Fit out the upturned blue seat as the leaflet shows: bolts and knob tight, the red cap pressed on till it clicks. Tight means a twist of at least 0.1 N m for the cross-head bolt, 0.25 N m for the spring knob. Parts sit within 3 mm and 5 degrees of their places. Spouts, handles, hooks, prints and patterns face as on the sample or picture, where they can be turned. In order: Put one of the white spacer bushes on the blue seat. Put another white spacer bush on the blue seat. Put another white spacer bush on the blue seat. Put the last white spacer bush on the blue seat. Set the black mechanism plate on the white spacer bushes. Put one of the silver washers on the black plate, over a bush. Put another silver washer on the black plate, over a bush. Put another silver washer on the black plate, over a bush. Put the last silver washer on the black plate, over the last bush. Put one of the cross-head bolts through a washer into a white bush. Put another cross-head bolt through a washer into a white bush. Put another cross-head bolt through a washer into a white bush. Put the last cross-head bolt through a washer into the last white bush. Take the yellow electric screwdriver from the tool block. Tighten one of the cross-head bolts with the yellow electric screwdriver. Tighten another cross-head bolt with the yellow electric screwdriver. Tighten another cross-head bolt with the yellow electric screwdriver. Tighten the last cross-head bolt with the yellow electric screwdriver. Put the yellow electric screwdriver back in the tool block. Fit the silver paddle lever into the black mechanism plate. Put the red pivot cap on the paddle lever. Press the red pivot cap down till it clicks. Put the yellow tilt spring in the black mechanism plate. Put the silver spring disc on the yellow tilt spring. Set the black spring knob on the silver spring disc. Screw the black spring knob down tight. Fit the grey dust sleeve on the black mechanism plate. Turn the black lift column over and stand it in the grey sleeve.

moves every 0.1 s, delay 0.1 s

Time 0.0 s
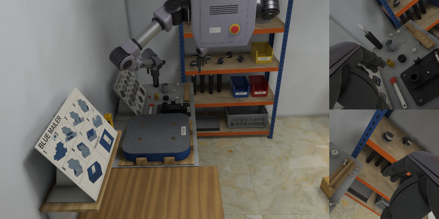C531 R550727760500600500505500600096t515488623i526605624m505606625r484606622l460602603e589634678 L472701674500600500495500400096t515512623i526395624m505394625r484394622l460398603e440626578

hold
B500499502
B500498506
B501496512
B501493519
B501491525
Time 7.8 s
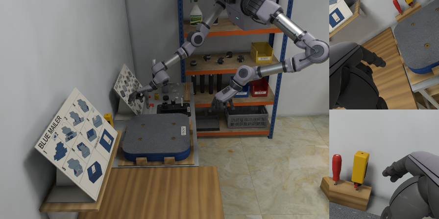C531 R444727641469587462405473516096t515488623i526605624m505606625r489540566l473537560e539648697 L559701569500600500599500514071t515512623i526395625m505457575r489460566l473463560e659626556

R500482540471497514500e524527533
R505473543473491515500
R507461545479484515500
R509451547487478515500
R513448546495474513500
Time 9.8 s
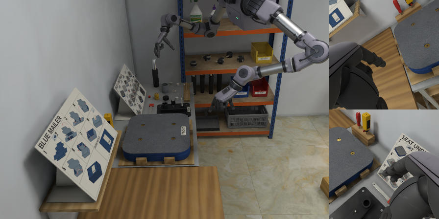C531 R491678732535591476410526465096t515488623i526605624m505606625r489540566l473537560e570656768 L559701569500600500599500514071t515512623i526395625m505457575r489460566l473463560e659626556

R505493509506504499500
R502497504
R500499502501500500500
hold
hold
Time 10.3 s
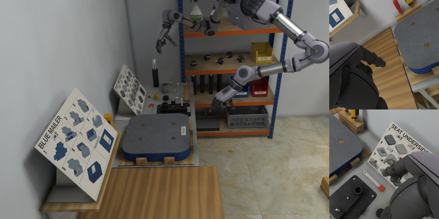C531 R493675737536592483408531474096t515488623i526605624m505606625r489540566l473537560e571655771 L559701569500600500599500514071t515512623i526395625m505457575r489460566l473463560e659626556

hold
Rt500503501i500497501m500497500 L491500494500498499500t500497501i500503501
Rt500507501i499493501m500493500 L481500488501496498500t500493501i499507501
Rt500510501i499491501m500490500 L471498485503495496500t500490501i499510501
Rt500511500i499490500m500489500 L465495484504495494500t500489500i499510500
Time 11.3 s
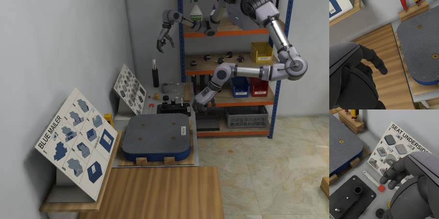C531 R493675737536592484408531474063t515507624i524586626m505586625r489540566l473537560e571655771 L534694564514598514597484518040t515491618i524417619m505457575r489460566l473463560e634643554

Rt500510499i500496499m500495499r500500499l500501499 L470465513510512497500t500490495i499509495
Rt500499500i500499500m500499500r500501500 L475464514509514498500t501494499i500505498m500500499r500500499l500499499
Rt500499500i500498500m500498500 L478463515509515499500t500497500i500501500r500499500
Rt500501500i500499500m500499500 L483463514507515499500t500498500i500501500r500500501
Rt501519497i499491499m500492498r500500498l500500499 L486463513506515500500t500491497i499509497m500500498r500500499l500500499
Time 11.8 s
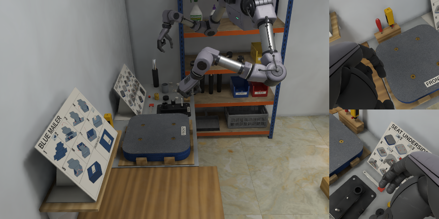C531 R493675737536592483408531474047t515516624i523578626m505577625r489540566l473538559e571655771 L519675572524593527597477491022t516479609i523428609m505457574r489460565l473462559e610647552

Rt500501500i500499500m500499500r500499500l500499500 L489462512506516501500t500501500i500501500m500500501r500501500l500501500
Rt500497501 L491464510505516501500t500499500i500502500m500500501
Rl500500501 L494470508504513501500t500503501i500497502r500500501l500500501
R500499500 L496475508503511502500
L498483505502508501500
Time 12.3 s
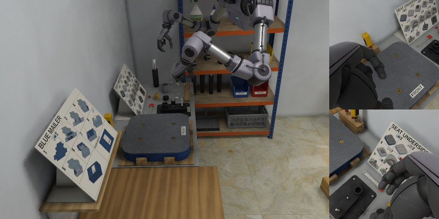C531 R493675737536592483408531474041t515519624i523575625m505575625r489540566l473537559e571655771 L514656578531591528591481462018t516476608i523431609m505457574r489460566l473463559e593644551

L499489503502505501500t500501500i500499500
L499494502501503500500
hold
hold
hold
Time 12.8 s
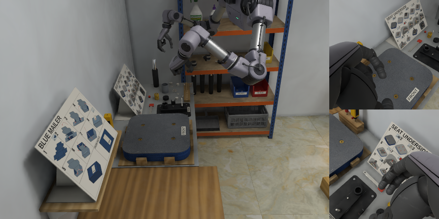C531 R493674737536592483408531474042t515518625i523575625m505575625r489540566l473538560e571655771 L513650580532591527587483454020t516478608i523430610m505457574r489460566l473462560e589643551

R500501500
R500505500e499505500 L500505500e501504499
R500513500e499512500 L500512500e501512499
R501520500e500519500 L501520500e501519499
R501525500e501522498 L500525500e502522501
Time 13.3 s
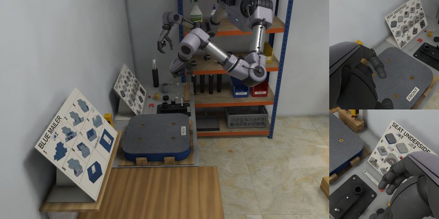C531 R493678737536592483409531474042t515518625i523575625m505575625r489540566l473538560e571657771 L513654580533591527587483454020t516478608i523429610m505457574r489460566l473462560e589645551

R500526500e501523497 L500527500e502523502
R500522500e500521499 L500522500e501521500
R500520500e499520500 L500520500e500520499
R500519500e499520501 L500519500e500519499
R500517500e498519501 L500517500e499519498
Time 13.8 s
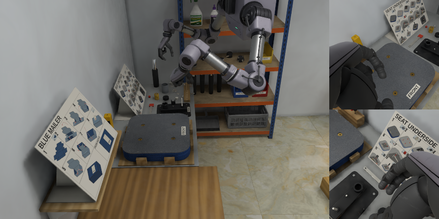C531 R493691737536592483409531474042t515518625i523575625m505575625r489540566l473538560e572669770 L514667579533591527587482454020t516478608i523429610m505457574r489460566l473462560e590657551

R500510500e496515503 L500510500e498514497
hold
hold
hold
hold
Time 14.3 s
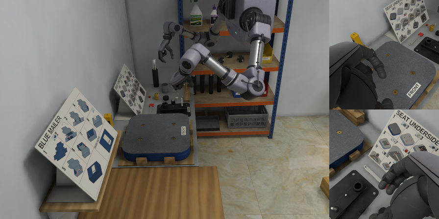C531 R493694737536592483408531474042t515518625i523575625m505575625r489540566l473538560e571675771 L514670580532591527587483454020t516478608i523429610m505457574r489460566l473462560e589663550

R500501500
B499499497
B497494486
B493488470
B489482454
B486477441
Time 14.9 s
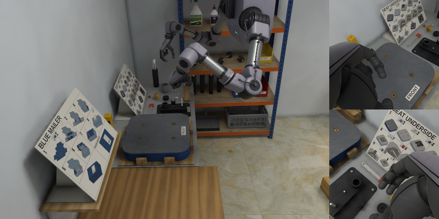C531 R497695744535592482407531478042t515518625i523575625m505575625r489540566l473538560e576675775 L511670586534591525585482450020t516478608i523429610m505457574r489460566l473462560e585663554

B484474434
B483472430
B484474433
B486477441
B488481450
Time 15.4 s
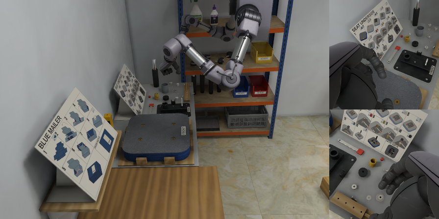C531 R525694783529592474405531500042t515518625i523575625m505575625r489540566l473538560e609675794 L501671626539591517571482431020t516478608i523429610m505457574r489460566l473462560e566663577

B492486465
L499500499 B496493482
hold
hold
hold
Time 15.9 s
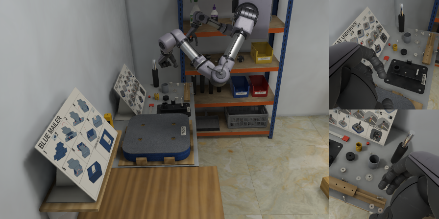C531 R542695799526592471405531511042t515518625i523575625m505575625r489540566l473538560e627675800 L500671646540591512562482424020t516478608i523429610m505457574r489460566l473462560e558663590

hold
hold
hold
B501499502
B506493512
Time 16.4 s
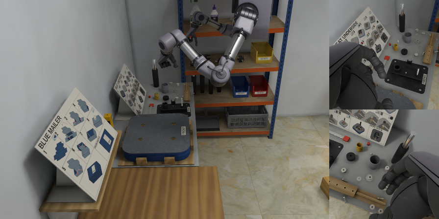C531 R541695798527592471405531511042t515518625i523575625m505575625r489540566l473538560e626675800 L500670645540591512563482424020t516478608i523429610m505457574r489460566l473462560e558663590

B515484530
B523476546
B528471554
B527472552
B521477542
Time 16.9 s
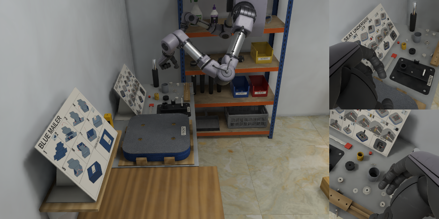C531 R520695799530592475405531498042t515518625i523575625m505575625r489540566l473538560e607675810 L500670641538591518573483434020t516478608i523429610m505457574r489460566l473462560e565663593

B511488523
hold
hold
hold
hold
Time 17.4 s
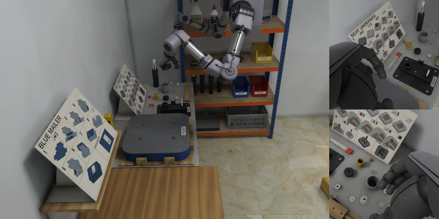C531 R511695797532592477405531492042t515518625i523575625m505575625r489540566l473538560e593675816 L500670639537591520576482438020t516478608i523429610m505457574r489460566l473462560e569663596

hold
R499500501
R495500508502501503500
R489499515505502506500
R484500523507503509500
R481504527508503511500
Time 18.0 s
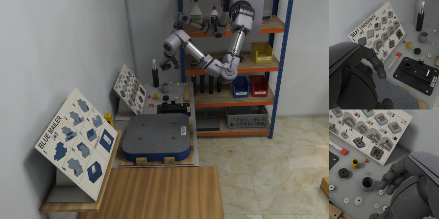C531 R509695800529593479404528494042t515518625i523575625m505575625r489540566l473538560e594674817 L500670639537591520576483438020t516478608i523429610m505457574r489460566l473462560e569663596

R482518527508503511500
R484533523507503509500
R489544515505502507500
R493550509504501505500
R496553506503501503500
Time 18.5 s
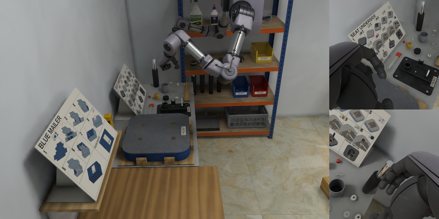C531 R499707814511599491401511502042t515518625i523575625m505575625r489540566l473538560e597677814 L500670639537591520576482438020t516478608i523429610m505457574r489460566l473462560e569663596

R496553506502501503500
R496553506502501503500
R496553506503501503500
R496553505503501503500
R496553505502501503500
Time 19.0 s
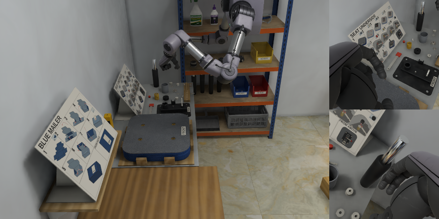C531 R497732818507600495400507503042t515518625i523575625m505575625r489540566l473538560e597684802 L500670639537591520576482438020t516478608i523429610m505457574r489460566l473462560e569663596

R496552506502501503500
R496548506502501503500
R497540504502500503500
R497533503502500502500
R498523502
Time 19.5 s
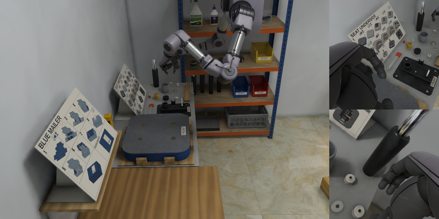C531 R495760822501600499400502505042t515518625i523575625m505575625r489540566l473538560e589686794 L500670639537591520576482438020t516478608i523429610m505457574r489460566l473462560e569663596

R499516501501501501500
R500508501
hold
hold
hold
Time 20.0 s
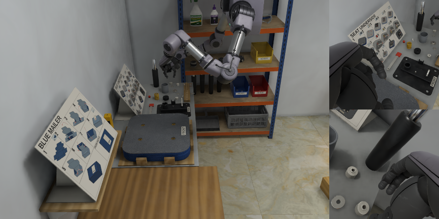C531 R494768822500600500400500505042t515518625i523575625m505575625r489540566l473538560e585686792 L500670639537591520576482438020t516478608i523429610m505457574r489460566l473462560e569663596

R500506498t500504500i500498500m500499500
R499512496t500505499
R499518494t500514497i500494499m500494499r500501498l500500498
R500522495t500501500i500498500m500498500r500501500l500499500
R500522497t500506499i500496499m500497499r500500499l500500499
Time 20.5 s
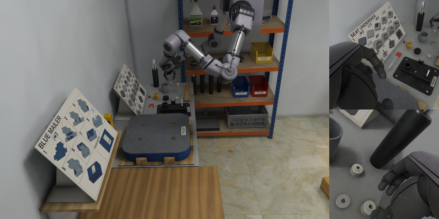C531 R494774821500600500400500505029t515527623i523571625m505572625r489540565l473538559e582685791 L500670639537591520576482438020t516478608i523429610m505457574r489460566l473462560e569663596

R499519499t500494502i500501501m500501501r500500501l500500501
R499513500t500496501
R500507500r500500501
R501504500
hold
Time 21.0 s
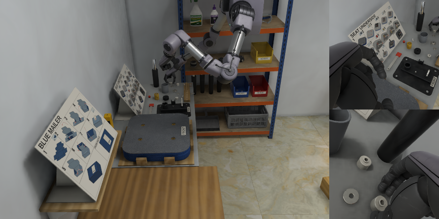C531 R494781820500600500400500505034t515523625i523572626m505572625r489540566l473538559e573683789 L500670639537591520576482438020t516478608i523429610m505457574r489460566l473462560e569663596

hold
hold
Rt500505500i499494500m500496500
Rt500506500i499493500m500495500
Rt500506500i499493500m500494500
Rt500505500i499493500m500494500
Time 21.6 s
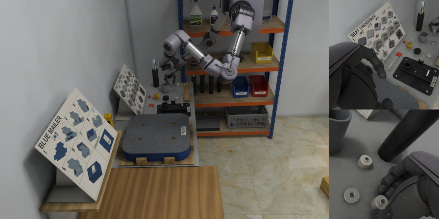C531 R494781820500600500400500505026t515527625i522566626m505568626r489540566l473538560e572682789 L500670639537591520576482438020t516478608i523429610m505457574r489460566l473462560e569663596

Rt500505500i499493500m500494500
Rt500505500i499492499m500494500
Rt500500499i500498499m500494500
Rt500505499i500495499m500499499
Rt501510497i500494498m500498498r500500499l500500499
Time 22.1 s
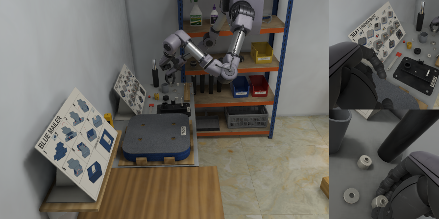C531 R494781820500600500400500505018t515528625i522560626m505561626r489540566l473538560e572682789 L500670639537591520576482438020t516478608i523429610m505457574r489460566l473462560e569663596

Rt501514497i499493498m500497498r500500497l500500497
Rm500496498
Rr500500497
Ri499493498m500495498r500500497l500500498
Rt502513496l500500498
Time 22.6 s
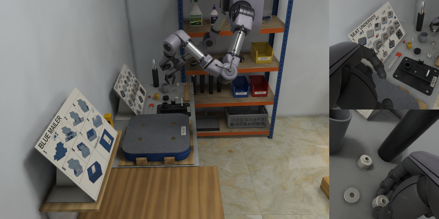C531 R494781820500600500400500505016t514530625i522560626m505562625r489540563l473538557e572682789 L500670639537591520576482438020t516478608i523429610m505457574r489460566l473462560e569663596

Rr500500497l500500498
Ri499492497l500500498
Rr500501497l500501498
Rt502512497l500501498
R500496500
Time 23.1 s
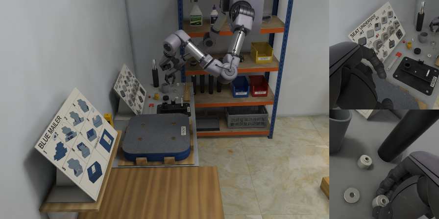C531 R494781820500600500400500505016t515530624i522560626m505562625r488541559l473538554e572682789 L500670639537591520576482438020t516478608i523429610m505457574r489460566l473462560e569663596

R500490500t502513497r500501498l500501498
R500483499
R499475498500499500500
R496467494
R492460489500498500500
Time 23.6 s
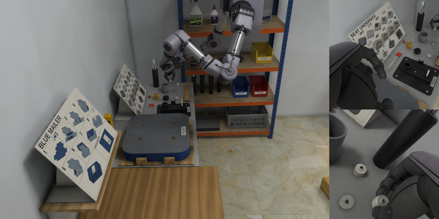C531 R493772819500600500400500505016t515530625i522560626m505562625r488542556l472539551e580685790 L500670639537591520576482438020t516478608i523429610m505457574r489460566l473462560e569663596

R489457485499497500500
R488454484499497500500
R487457482500497500500
R483459477500496500500
R479467470500495500500
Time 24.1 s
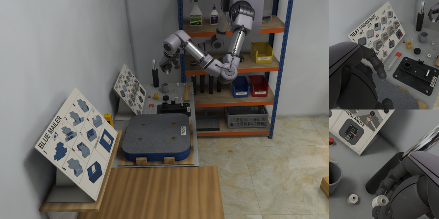C531 R487749811500600500400500500016t515530625i522560626m505562625r488542556l472539551e587687789 L500671639537591520576482438020t516478608i523429610m505457574r489460566l473462560e569663596

R474479465500494500500
R473490462499494500500
R475497465499494500500
R479499469500494500500
R483500476500496500500
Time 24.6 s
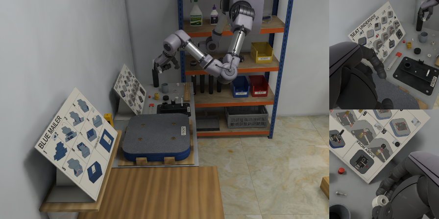C531 R474741795500600500400500490016t515530625i522560626m505562625r488542556l472539551e576686778 L500670639537591520576482438020t516478608i523429610m505457574r489460566l473462560e569663596

R488500484500497500500
R495500494
R500500499
hold
R500500500
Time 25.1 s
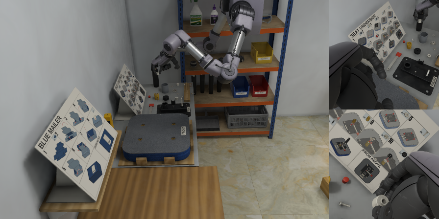C531 R469741788500600500401500485016t515530625i522560626m505562625r488542556l472539551e570685773 L500670639537591520576482438020t516478608i523429610m505457574r489460566l473462560e569663596

B500502503
B502509513
B504518527
B507527542
B508536555
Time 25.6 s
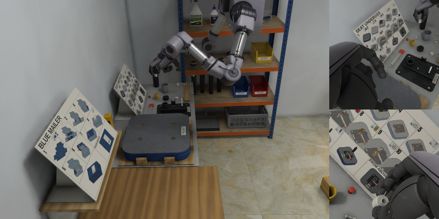C531 R464741775500600500402500480016t515530625i522560626m505562625r488542556l472539551e567685768 L503671629536591522580483442020t516478608i523429610m505457574r489460566l473462560e572663591

B509542564
B509545569
B509548573
B509548574
B509545570
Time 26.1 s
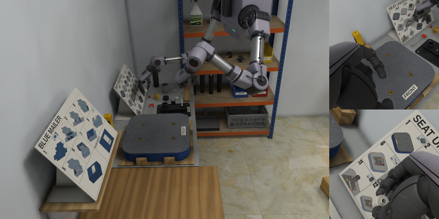C531 R448741720500600500409500459016t515530625i522560626m505562625r488542556l472539551e550685733 L519670585530591530591483461020t516478608i523429610m505457574r489460566l473462560e597663562

B508541564
B508536556
B506528544
B505520532
B502510516
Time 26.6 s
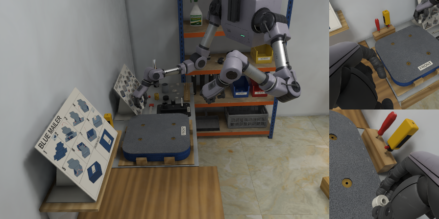C531 R446741657500600500421500438016t515530625i522560626m505562625r488542556l472539551e541685697 L547670544522591536597483484020t516478608i523429610m505457574r489460566l473462560e626663542

hold
hold
hold
hold
hold
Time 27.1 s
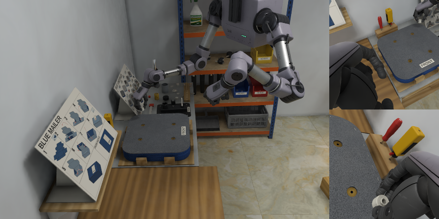C531 R447741654500600500422500437016t515530625i522560626m505562625r488542556l472539551e541685693 L549670542522591536597483485020t516478608i523429610m505457574r489460566l473462560e630663540

hold
R498500491500499500500
R497501482500498500500
R496506475500497500500
R497514475500497500500
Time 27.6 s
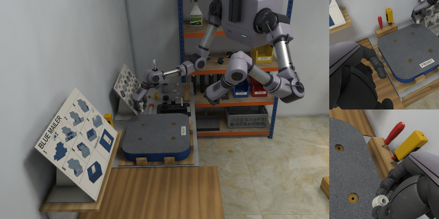C531 R446742649500600500424500436016t515530625i522560626m505562625r488542556l472539551e540684690 L549670542522591536597482485020t516478608i523429610m505457574r489460566l473462560e630663540

R498519482500498500500
R499521490500498500500
R500518497
R500513499
R500506499
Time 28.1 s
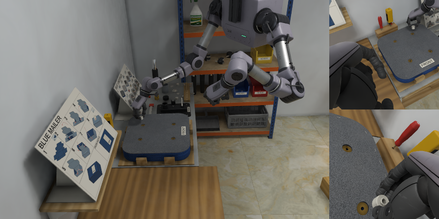C531 R445751642500600500426500433016t515530625i522560626m505562625r488542556l472539551e535680683 L549670542522591536597482485020t516478608i523429610m505457574r489460566l473462560e630663540

R500502500
hold
hold
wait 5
R501504499
R502508498
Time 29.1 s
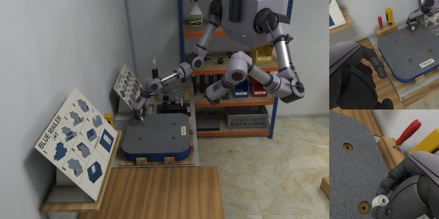C531 R445753642500600500426500433015t515530625i522560626m505562625r488542556l472539551e534679683 L549670542522591536597482485020t516478608i523429610m505457574r489460566l473462560e630663540

R503513497
R503516496
R502518497
R501516498
R501512499
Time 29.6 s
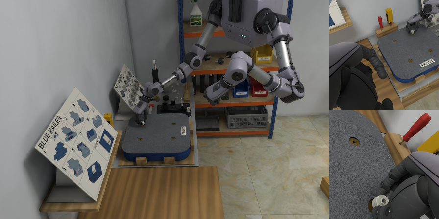C531 R446760641500600500426500433016t515530625i522560626m505562625r488542556l472539551e532677681 L549670542522591536597482485020t516478608i523429610m505457574r489460566l473462560e630663540

R501507499t502514496i499493498r500501500l500501500
hold
hold
R501500501
R501499501
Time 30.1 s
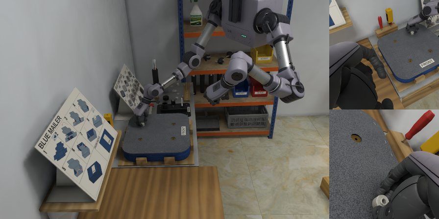C531 R446762640500600500426500433015t515530625i522560626m505561625r488543556l472540551e530675679 L549670542522591536597483485020t516478608i523429610m505457574r489460566l473462560e630663540

R501499502
R501499502
R501501502
hold
R500503501
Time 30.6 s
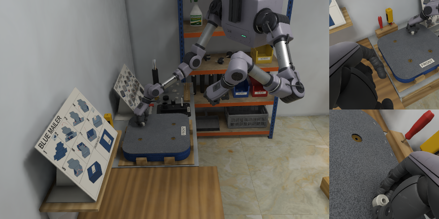C531 R446762641500600500426500433015t515531625i522561626m505562625r488543556l472540551e531676680 L549670542522591536597482485020t516478608i523429610m505457574r489460566l473462560e630663540

hold
R501503501
R501503501
R500503500
hold
hold
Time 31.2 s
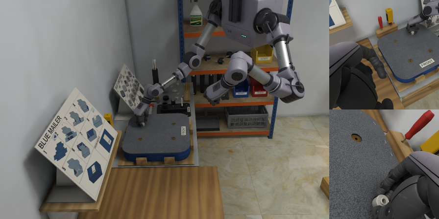C531 R446762641500600500426500433015t515530625i522560626m505562625r488543556l472540551e530676680 L549670542522591536597482485020t516478608i523429610m505457574r489460566l473462560e630663540

hold
R500500500500500500500
hold
hold
hold
R500500500
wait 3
Rt501510498i500495499m500497499
R500502500t500503500i500499500m500499500
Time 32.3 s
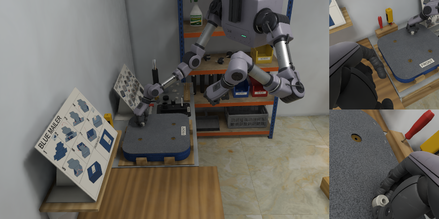C531 R446762641500600500426500433015t515530625i522560626m505561625r488543556l472540551e530676680 L549670542522591536597482485020t516478608i523429610m505457574r489460566l473462560e630663540

R501503501t500499500i500501500m500501500
hold
Rt500499500i500501500m500501500
Rt500499500i500502500m500501500
Rt500496500i500504500m500503500
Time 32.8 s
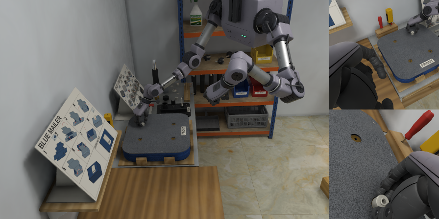C531 R446762641500600499426500433018t515529625i522561626m505563625r488543556l472540551e530676680 L549670542522591536597483485020t516478608i523429610m505457574r489460566l473462560e630663540

Rt500492500i501510500m500507500r500499503l500499503
Rt500490500i501514499m500507500r500498506l500499504
Rt500490500i501513499r500497507l500499504
Rt500492500i501509499r500498506l500499504
Ri500499500r500499504l500499504
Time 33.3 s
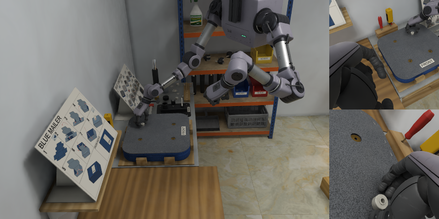C531 R446763641500600500426500433034t515522624i523574625m505570625r489541561l473539555e530676680 L549670542522591536597483485020t516478608i523429610m505457574r489460566l473462560e630663540

Rt500499500i500499501r500500503l500499504
Rt500503500i500497501
Rt500501500i500501500
R501499501t500506500i500498500m500498500l500500499
R501495501t500510499i500496500m500496499r500500497l500500497
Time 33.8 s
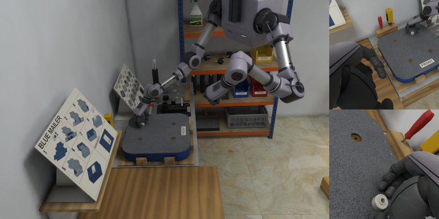C531 R446763641500600500426500433037t515520624i523574625m505570625r489540566l473538560e530676680 L549670542522591536597483485020t516478608i523429610m505457574r489460566l473462560e630663540

R500489500t500511498i500494499m500495498
R500485500t500498500i500498500m500502500r500500501l500500501
R500485499m500504501
R501490500
R500495500
